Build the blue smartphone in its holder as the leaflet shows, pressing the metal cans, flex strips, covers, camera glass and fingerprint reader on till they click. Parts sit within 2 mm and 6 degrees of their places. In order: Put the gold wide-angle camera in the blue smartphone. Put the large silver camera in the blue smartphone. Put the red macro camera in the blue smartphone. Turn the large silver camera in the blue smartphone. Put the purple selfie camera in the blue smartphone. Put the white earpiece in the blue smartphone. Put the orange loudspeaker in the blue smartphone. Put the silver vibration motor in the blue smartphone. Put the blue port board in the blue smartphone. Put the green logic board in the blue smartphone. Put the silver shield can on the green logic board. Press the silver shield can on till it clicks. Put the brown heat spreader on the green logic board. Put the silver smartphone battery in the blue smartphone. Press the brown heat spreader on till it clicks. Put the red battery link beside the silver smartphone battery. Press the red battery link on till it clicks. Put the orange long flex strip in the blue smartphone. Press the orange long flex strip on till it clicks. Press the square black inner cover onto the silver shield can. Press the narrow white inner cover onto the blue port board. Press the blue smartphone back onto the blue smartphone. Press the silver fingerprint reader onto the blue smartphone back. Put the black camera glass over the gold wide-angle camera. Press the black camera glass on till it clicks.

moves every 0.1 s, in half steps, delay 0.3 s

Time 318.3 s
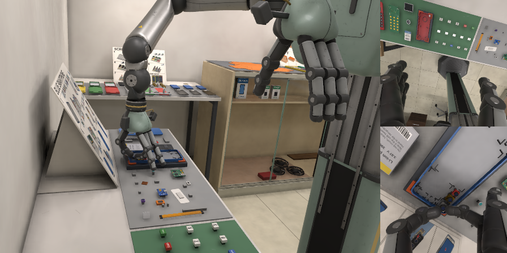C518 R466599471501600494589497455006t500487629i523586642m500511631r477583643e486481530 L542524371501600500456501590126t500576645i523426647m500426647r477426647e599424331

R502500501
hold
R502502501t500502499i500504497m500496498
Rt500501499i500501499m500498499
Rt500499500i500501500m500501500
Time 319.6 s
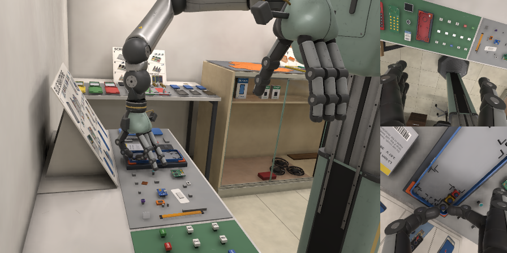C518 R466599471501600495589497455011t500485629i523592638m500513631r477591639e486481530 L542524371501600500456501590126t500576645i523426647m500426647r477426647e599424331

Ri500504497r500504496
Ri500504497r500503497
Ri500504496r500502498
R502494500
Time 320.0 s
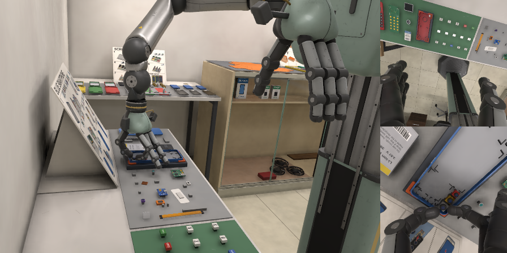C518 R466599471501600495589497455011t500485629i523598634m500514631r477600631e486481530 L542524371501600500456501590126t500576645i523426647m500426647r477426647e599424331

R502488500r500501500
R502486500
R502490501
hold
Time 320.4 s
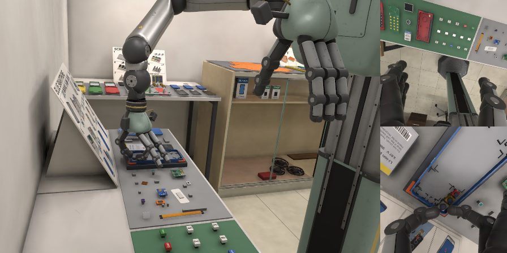C518 R466598471501600495589497455011t500485629i523601630m500514631r477602629e486481530 L542524371501600500456501590126t500576645i523426647m500426647r477426647e599424331

hold
hold
R506488490500504500500
R510480475502510500500
R515484447502522500500
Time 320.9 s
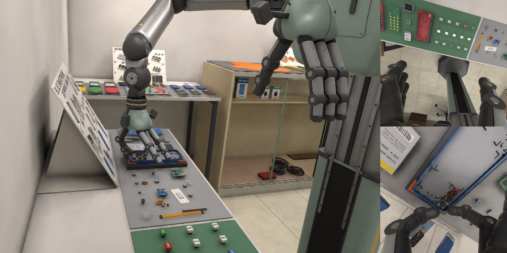C518 R466597471501600495589497455011t500485629i523602629m500514631r477603629e486480531 L542524371501600500456501590126t500576645i523426647m500426647r477426647e599424331

R523492420504534499500
R529498404506542499500e485514409
R533498393506546499500e490518395
R532498391504546499500e497524391
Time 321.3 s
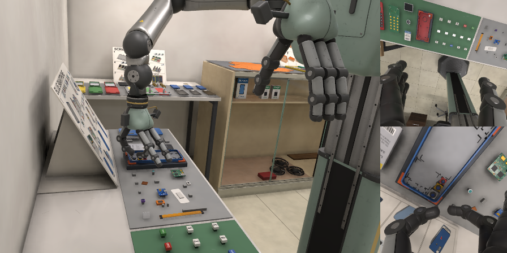C518 R469594463501600495583497444011t500485629i523602629m500514631r477602629e485480527 L542524371501600500456501590126t500576645i523426647m500426647r477426647e599424331

R533498395503546497500e504524396
R531498401503544497500e510520402
R527498411503540497500
R521504429501532498500
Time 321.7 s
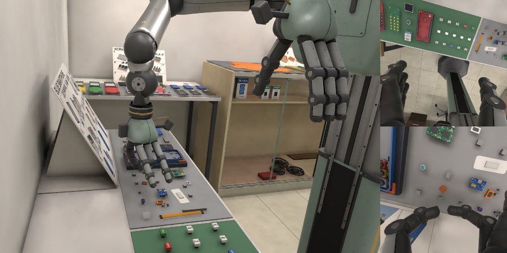C518 R474594440501600499560499420011t500485629i523602629m500514631r477602629e482484506 L542524370501600500456501590126t500576645i523426647m500426647r477426647e599423331

R518514448502524500500
R510520475500514500500
R502518493
R501510504
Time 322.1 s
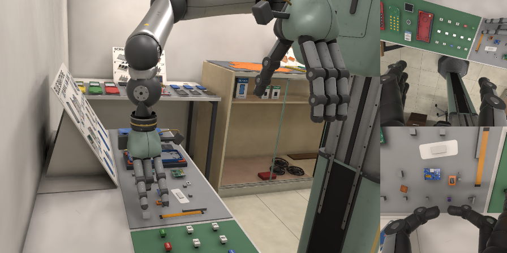C518 R479595422503600501535500406011t500485629i523602629m500514631r477602629e485489487 L542524370501600500456501590126t500576645i523426647m500426647r477426647e599424331

R501502504
hold
hold
R502506501500500502500
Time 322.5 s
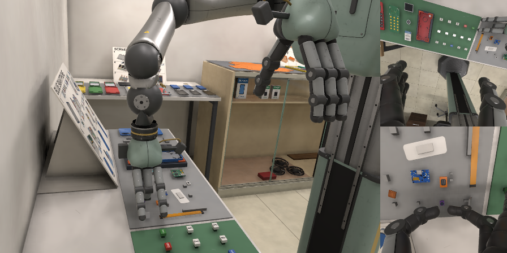C518 R480599419503600501531500405011t500485629i523602629m500514631r477602629e487492482 L542524370501600500456501590126t500576645i523426647m500426647r477426647e599424331

R502512501499500504500
R501514504499500504500
R501514504
R503512503
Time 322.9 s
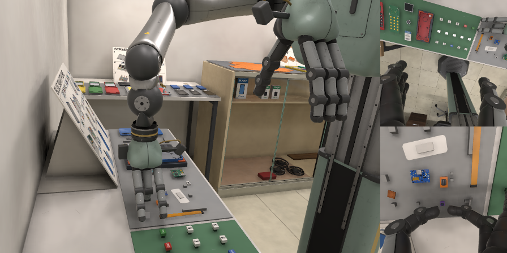C518 R480600419502600501532500405011t500485629i523602629m500514631r477602629e487492482 L542524370501600500456501590126t500576645i523426647m500426647r477426647e599424331

R500508502
hold
hold
R502498501
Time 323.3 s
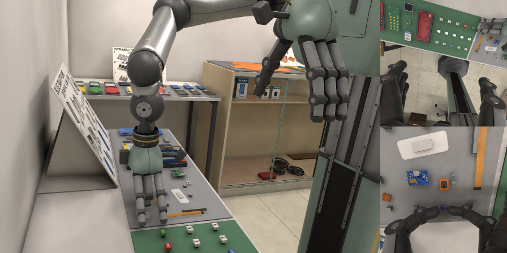C518 R480603419501600501532500405011t500485629i523602629m500514631r477602629e488494482 L542524370501600500456501590126t500576645i523426647m500426647r477426647e599424331

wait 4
R501498504
hold
hold
hold
Rt500503500m500496500
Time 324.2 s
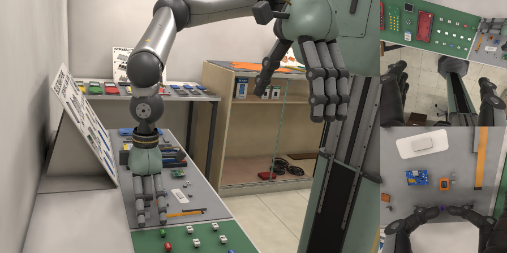C518 R480603420501600501532500405011t500485629i523602629m500514631r477602629e488495482 L542524370501600500456501590126t500576645i523426647m500426647r477426647e599424331

Rt500505500m500495500
Rm500495500
Rt500504500m500495500
Rt500504500m500495500
Rt500500499m500498499
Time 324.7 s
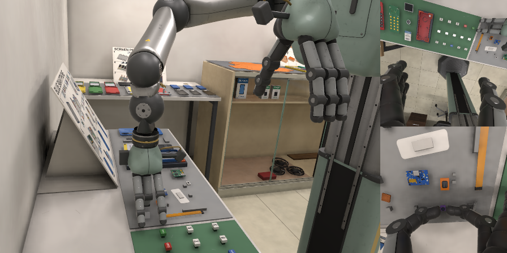C518 R480603420501600501532500405006t500487629i523602629m500511631r477602629e488495482 L542524370501600500456501590126t500576645i523426647m500426647r477426647e599424331

Rt500502498i500497503m500495497r500498502
Rt500502497i500494505m500495496r500494505
Rt500504497i500494505m500494496r500492506
Rt500504498i500494505m500494497r500493506
Ri500494505r500494505
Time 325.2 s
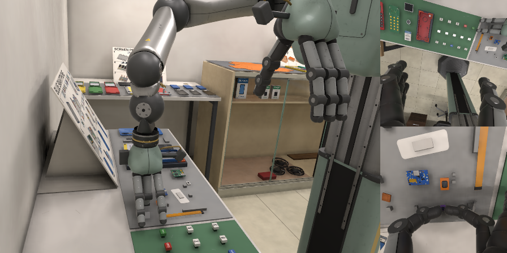C518 R480603420501600500532500405003t500488629i523602629m500509631r477602630e488495482 L542524370501600500456501590126t500576645i523426647m500426647r477426647e599424331

Ri500493505r500493505
Ri500493505r500496503
hold
R500492502i500495503
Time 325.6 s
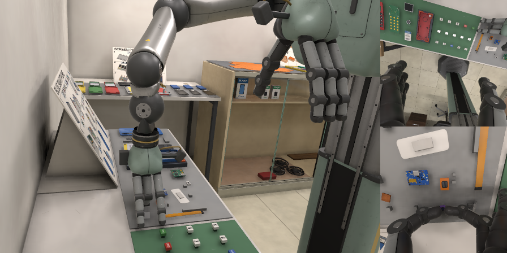C518 R480603420501600501532500405003t500488629i523595635m500509631r477595636e488495482 L542524370501600500456501590126t500576645i523426647m500426647r477426647e599424331

R500480502
R500474502
R502478501i500497501r500501499
R502484501
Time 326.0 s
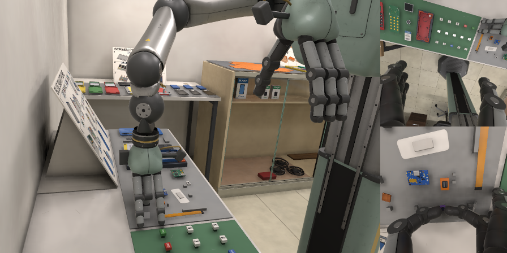C518 R480603420501600501532500405003t500488629i523589640m500509631r477590640e487494482 L542524370501600500456501590126t500576645i523426647m500426647r477426647e599424331

Ri500497501
hold
hold
R501486506
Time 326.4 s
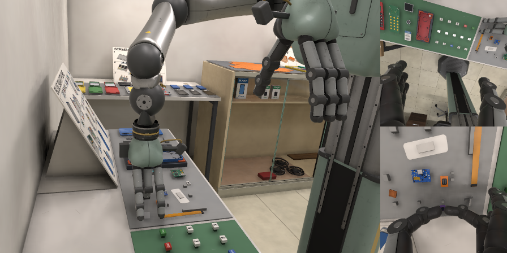C518 R480598419501600500532500405003t500488629i523584642m500509631r477589640e487492483 L542524370501600500456501590126t500576645i523426647m500426647r477426647e599424331

R500474515
R489476540498500500500
R480488569e485484564
R474494591496500499500e485486586
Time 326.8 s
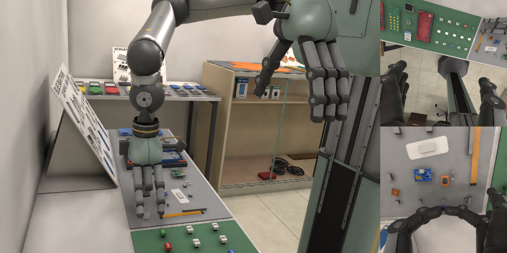C518 R480596420500600500532500405003t500488629i523583642m500509631r477587641e486491484 L542524370501600500456501590126t500576645i523426647m500426647r477426647e599424331

R470498602496502499500e491490601
R467500614496502499500e497490608
R469498613496500499500e504490606
R469498607496500499500e512490602
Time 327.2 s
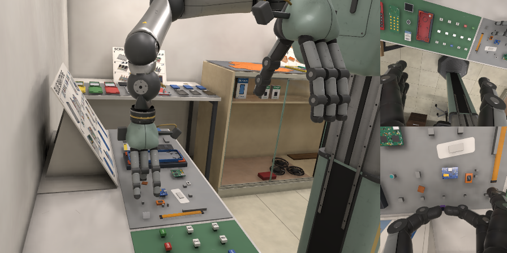C518 R475594435501600498531498405003t500488629i523583642m500509631r477587641e483488497 L542524370501600500456501590126t500576645i523426647m500426647r477426647e599424331

R472500600496502499500e514488589
R475500589496502499500
R478500578
R482504560498500499500
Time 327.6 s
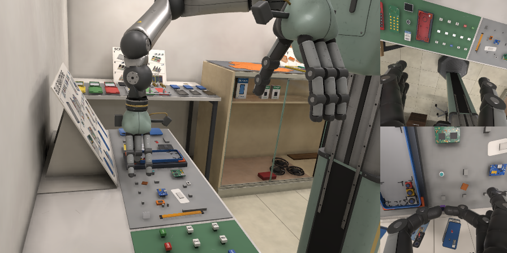C518 R468594459501600495531495405003t500488629i523583642m500509631r477587641e484486521 L542524371501600500456501590126t500576645i523426647m500426647r477426647e599423331

R489512544
R495516522
R500516506
R502508500
